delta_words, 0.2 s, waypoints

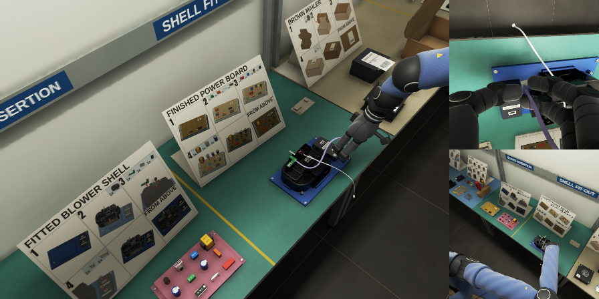R 335 927 711, -28 96 -1, -75 -22 -62, 0, tips 0 -13 158, 15 14 161, -15 4 159. Base. Camera 1804, -6 78 63, 100 7 0

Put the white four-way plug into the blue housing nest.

R left 26 up 3 away 45 tipaway 1 cw 4 tipleft 2 close 1t500503498i500495497m500500500 B500500500
